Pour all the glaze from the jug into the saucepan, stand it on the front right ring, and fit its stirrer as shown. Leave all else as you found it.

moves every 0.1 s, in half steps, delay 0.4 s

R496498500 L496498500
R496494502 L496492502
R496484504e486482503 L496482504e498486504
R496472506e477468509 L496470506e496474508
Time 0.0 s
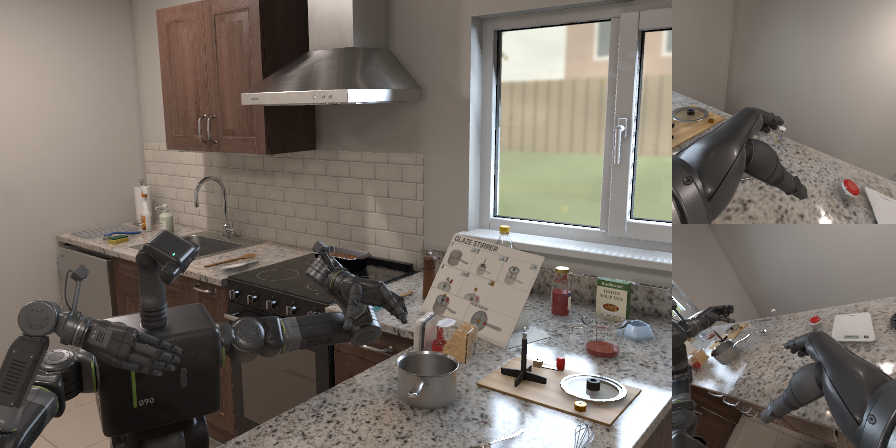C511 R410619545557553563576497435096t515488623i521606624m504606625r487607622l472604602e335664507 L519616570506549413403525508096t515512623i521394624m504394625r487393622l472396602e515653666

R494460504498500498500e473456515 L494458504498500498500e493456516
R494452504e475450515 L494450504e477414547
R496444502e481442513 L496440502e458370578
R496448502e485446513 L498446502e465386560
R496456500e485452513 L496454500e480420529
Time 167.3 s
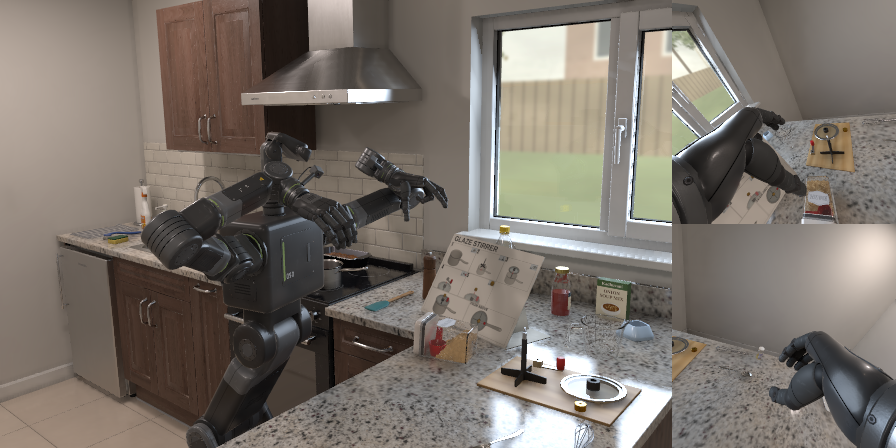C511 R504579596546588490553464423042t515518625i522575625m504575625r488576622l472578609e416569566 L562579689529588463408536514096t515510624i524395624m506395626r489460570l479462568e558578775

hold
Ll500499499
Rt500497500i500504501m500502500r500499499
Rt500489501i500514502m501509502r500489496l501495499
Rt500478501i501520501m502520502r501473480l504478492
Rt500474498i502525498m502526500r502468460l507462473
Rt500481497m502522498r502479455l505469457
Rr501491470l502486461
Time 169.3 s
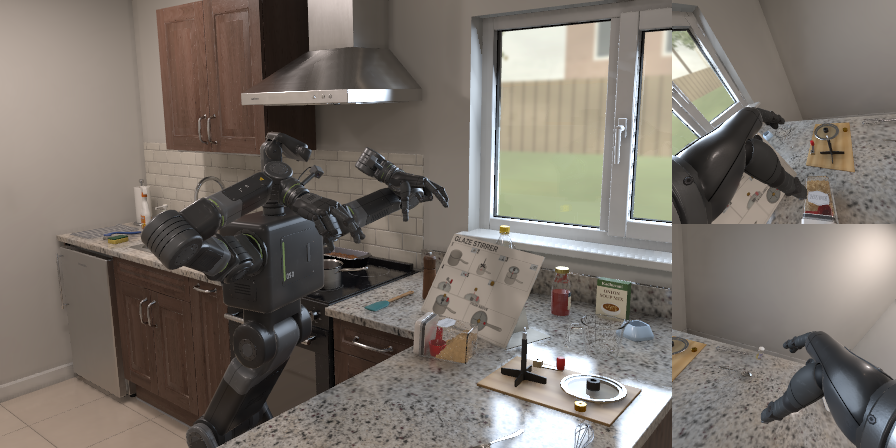C511 R504579596546588490553464423096t515488623i524605624m506606625r490540566l478539559e416569566 L562579689529588463408536514096t515512623i524395624m506394625r490460566l479461560e558578775

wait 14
L517514487500496504500t500495501i500503501m500501500
L536530470498492506500t500489501i500510501m500507500
L552548455495488510500t500484501i500515501m500512500
L561556447495486510500t500487500i500512500m500512500
L567560443495484512500t500488500i500511500m500512500
L569562444495484512500t500487500i500512500m500512500
L569562444493484512500t500493500i500512500m500512500e520524457
L569562444493484510500t500495500i500504500m500511500e518522455
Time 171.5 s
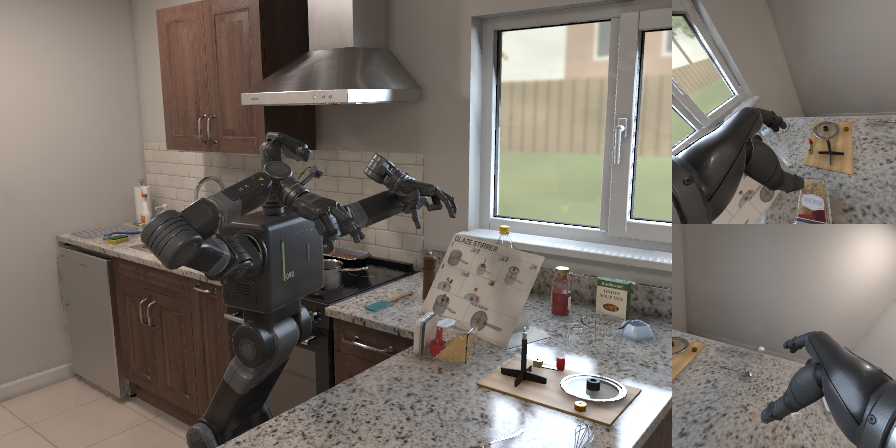C511 R504579596546588490553464423096t515488623i524605624m506606625r490540566l478539559e416569566 L570586683527589463405531507078t515499624i524407626m506403625r490460566l479461560e560580771

L569562444493484510500t500497500i500504500m500505500e519526453
L567562443495484512500t500497500m500504500e517524447
L569562442493484512500t500499500i500502500l500500499
L569560442493484512500t501488499i500506499m500507499r500500498l500500498
L567558443493484512500t500498500i500502500m500501500r500499500l500500499
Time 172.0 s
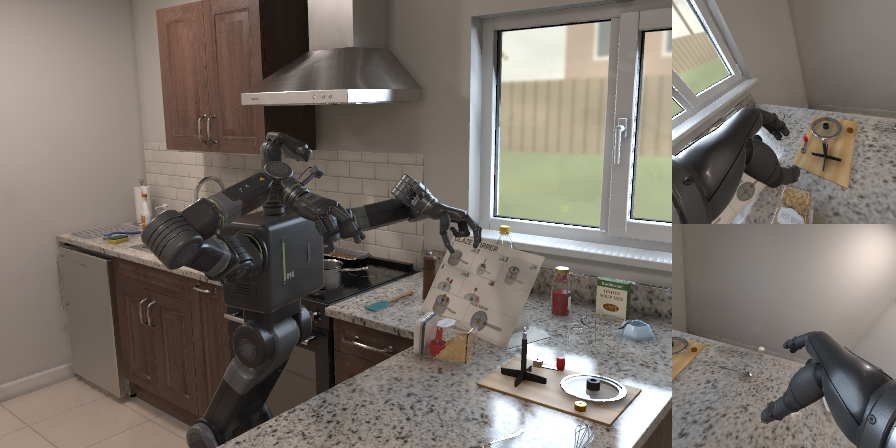C511 R504579596546588490553464423096t515488623i524605624m506606625r490540566l478539559e416569566 L587602668522590463403521493050t515486624i524421626m506421625r490460566l479461560e566587760

L567560443495484510500t500501500i500499500m500499500r500500501
L567562445493484510500l500500501
L567564445493484510500e501526436
L559566453495486510500e499520438
L546566462496488508500
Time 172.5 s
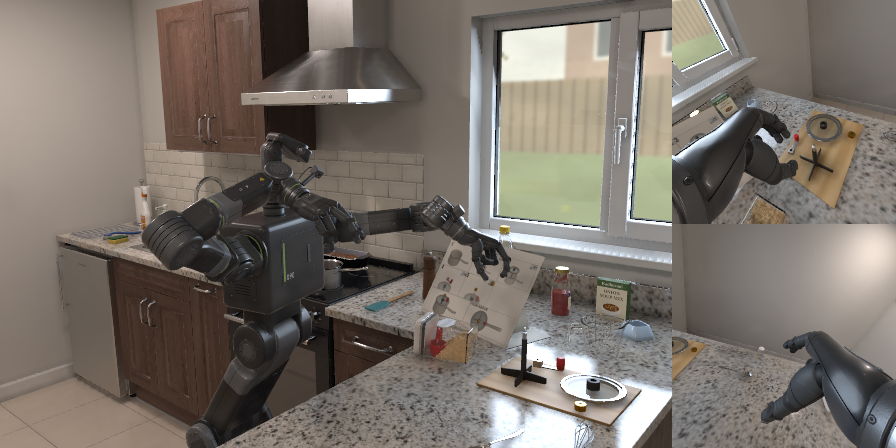C511 R504579596546588490553464423096t515488623i524605624m506606625r490540566l478539559e416569566 L605618653517591462403509479038t516479624i524426625m506426625r490460565l479461559e570594745

L527564479
L510544493
L500526502
hold
hold
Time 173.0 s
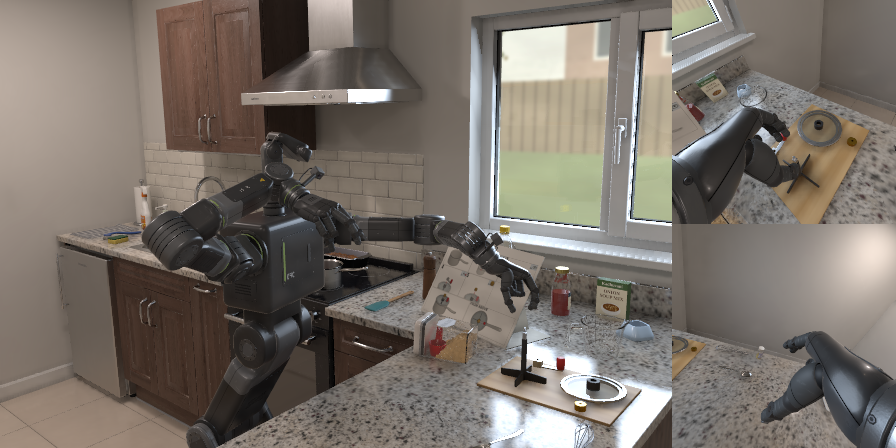C511 R504579595546588491553465423096t515488623i524605624m506606625r490540566l478539559e416569566 L620637641514591461406500467044t515483624i524424625m506424625r490460566l478461560e570601729

hold
hold
hold
L498496504
L496496506
